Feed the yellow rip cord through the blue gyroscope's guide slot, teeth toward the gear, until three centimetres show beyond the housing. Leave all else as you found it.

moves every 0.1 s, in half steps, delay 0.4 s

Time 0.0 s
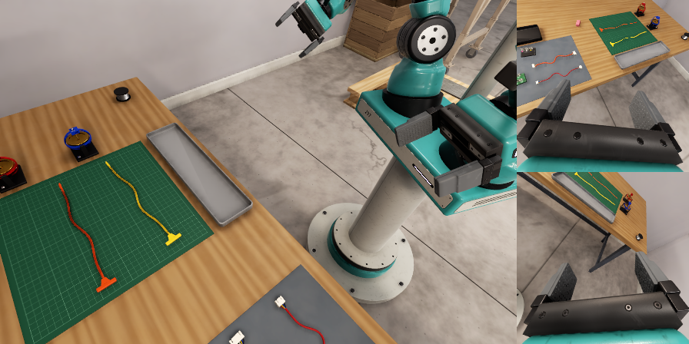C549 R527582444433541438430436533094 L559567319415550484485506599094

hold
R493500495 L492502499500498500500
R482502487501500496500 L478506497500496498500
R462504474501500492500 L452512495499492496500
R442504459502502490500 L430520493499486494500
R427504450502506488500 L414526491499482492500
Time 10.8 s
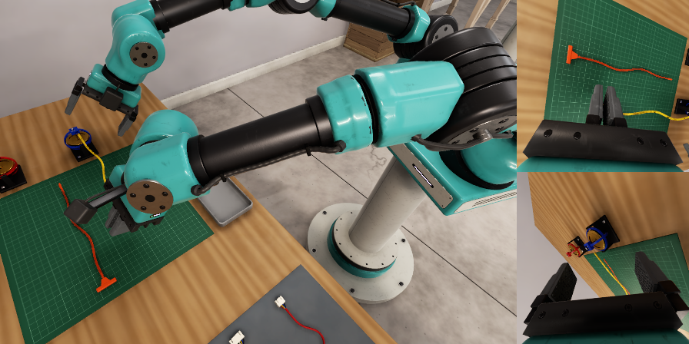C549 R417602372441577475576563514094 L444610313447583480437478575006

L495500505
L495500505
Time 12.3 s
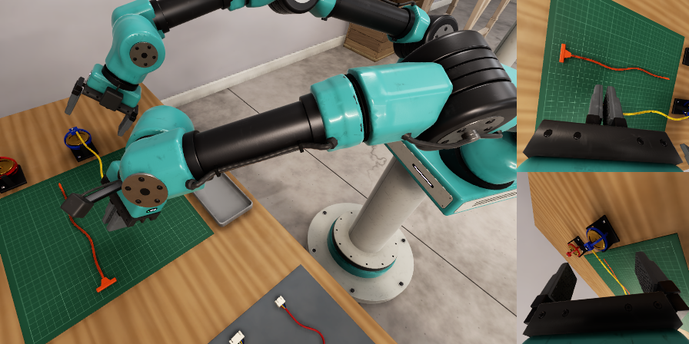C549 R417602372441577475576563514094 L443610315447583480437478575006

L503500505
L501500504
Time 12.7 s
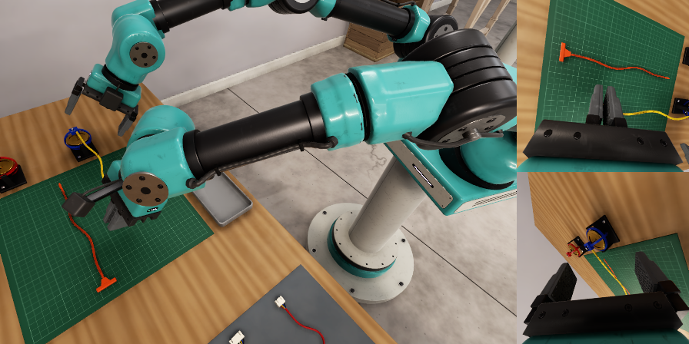C549 R417602372441577475576563514094 L443610315447583480437478575006

hold
L498500502
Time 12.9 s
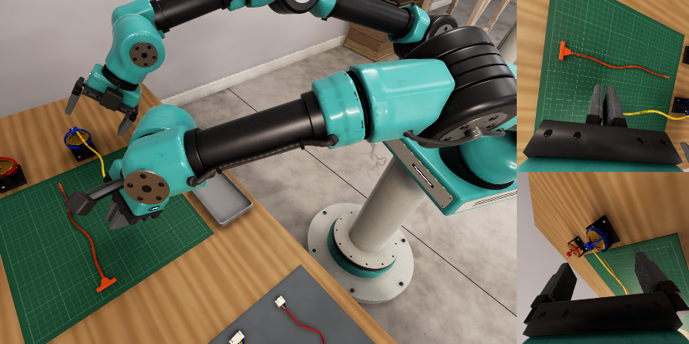C549 R417602372441577475576563514094 L443610316447582480437478575006

L498500502
L495500503
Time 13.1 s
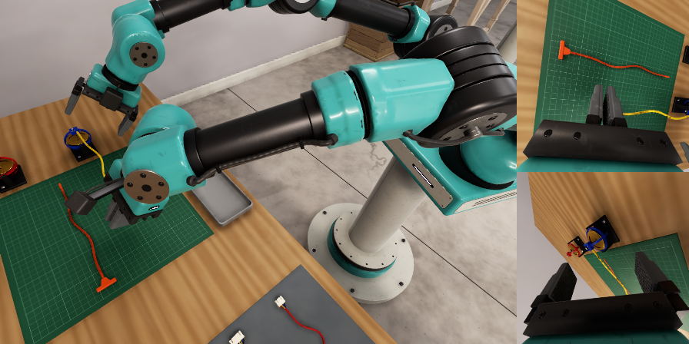C549 R417602372441577475576563514094 L443610316447583480437478575006

hold
L498500502
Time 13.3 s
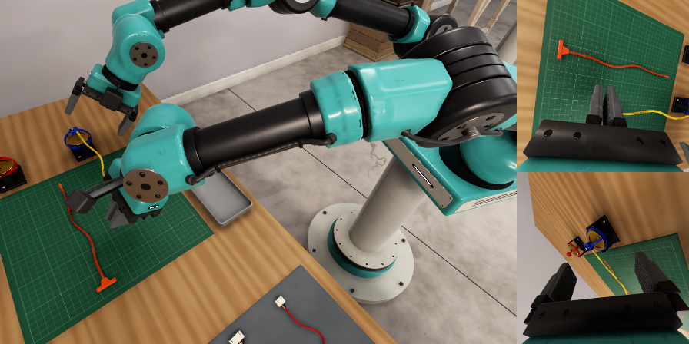C549 R417602372441577475576563514094 L443610316447583480437478575006

L498500502
L495500503
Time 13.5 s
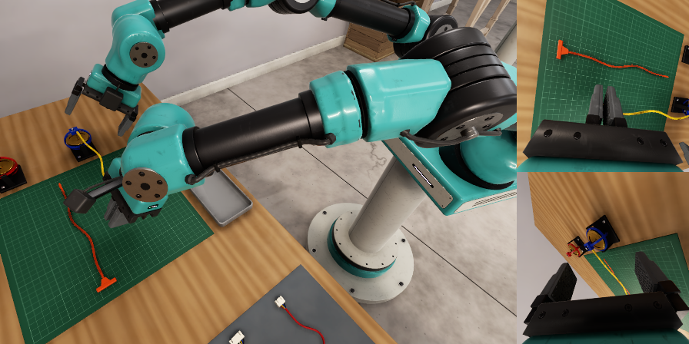C549 R417602372441577475576563514094 L443610317447583480437478575006

hold
L496500501
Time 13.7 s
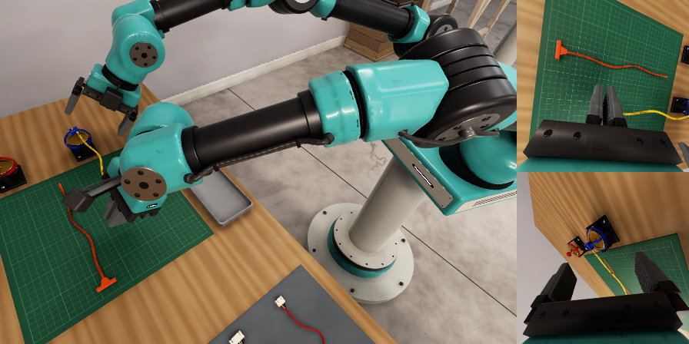C549 R417602372441577475576563514094 L442610317447583480437478575006

L496500501
hold
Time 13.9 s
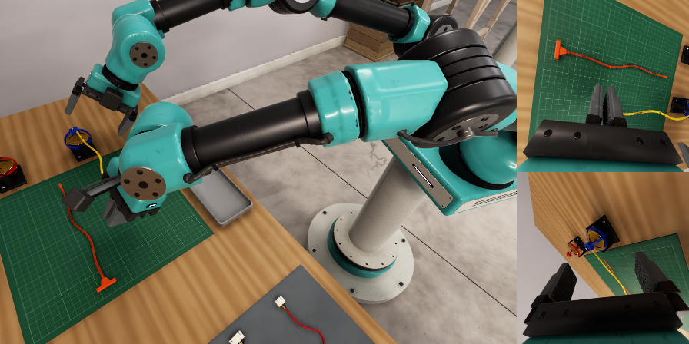C549 R417602372441577475576563514094 L442610317447583480437478575006

L498498502
L497498504
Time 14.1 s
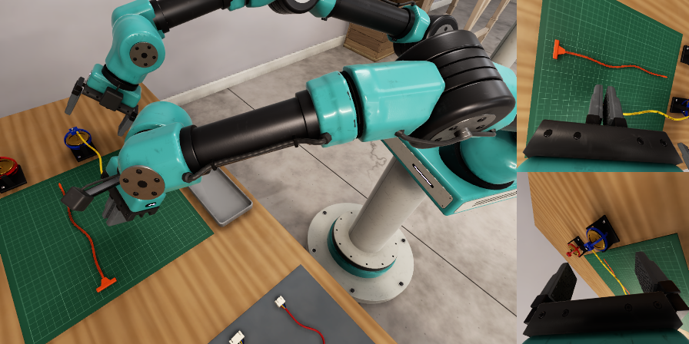C549 R417602372441577475576563514094 L442610317447583480437478575006

L497500504
L496502501
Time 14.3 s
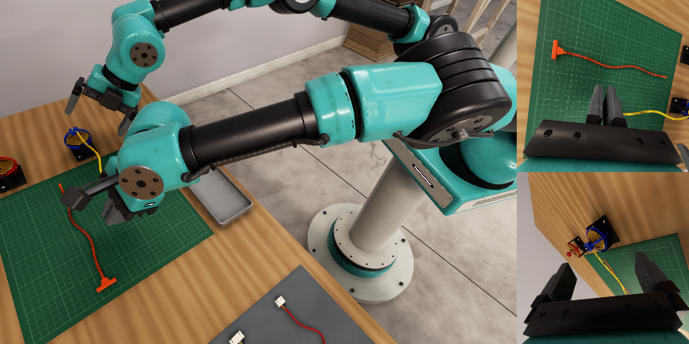C549 R417602372441577475576563514094 L441610318447583480437478575006

L496500501
L497500504
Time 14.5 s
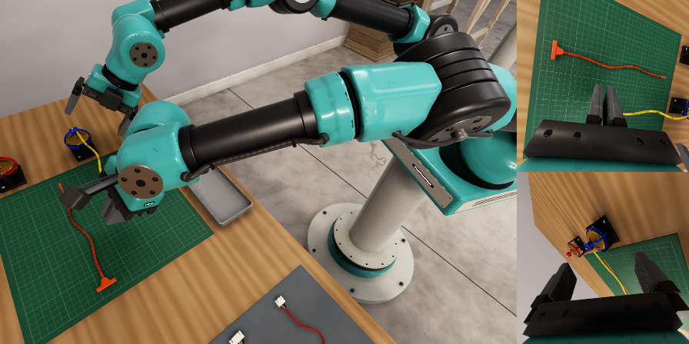C549 R417602372441577475576563514094 L441610318447583480437478575006

L497500504
hold
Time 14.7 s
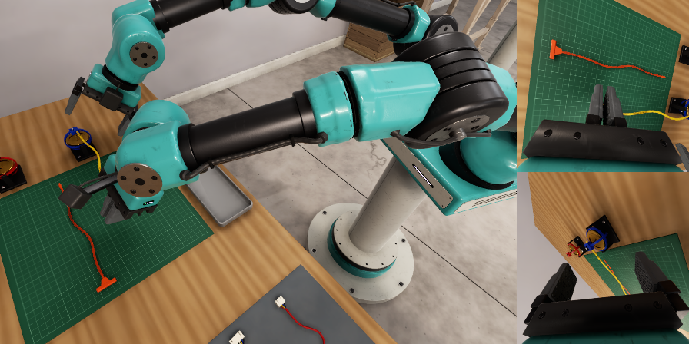C549 R417602372441577475576563514094 L440610318447583480437478575006

L498500502
L497500504
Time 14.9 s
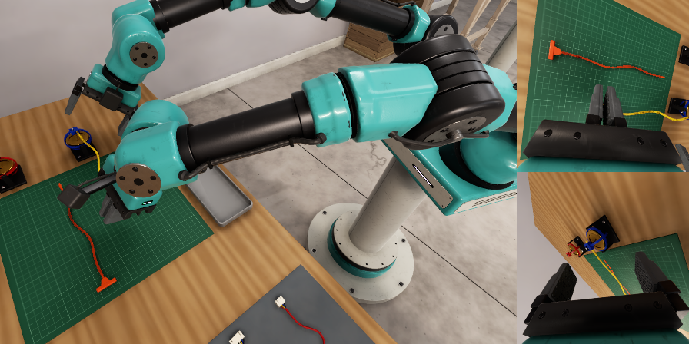C549 R417602372441577475576563514094 L440610318447583480437478575006

L497500504
L497500504
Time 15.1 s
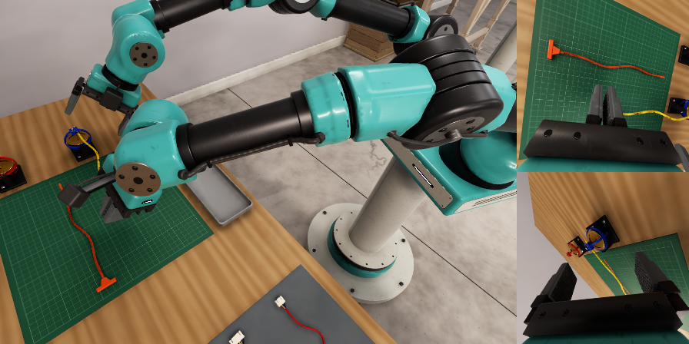C549 R417602372441577475576563514094 L440610319447583480437478575006

L495500503
hold
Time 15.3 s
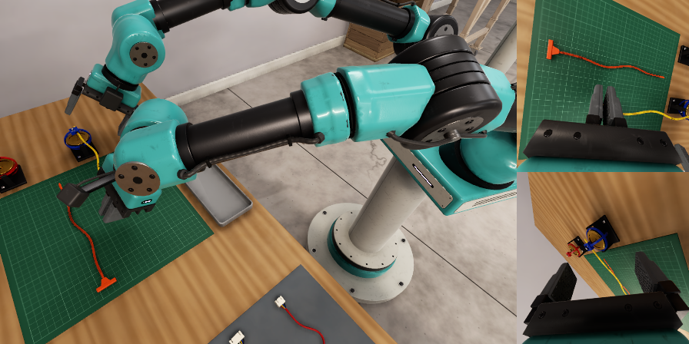C549 R417602372441577475576563514094 L440610319447583480437478575006

L498500502
L497500504
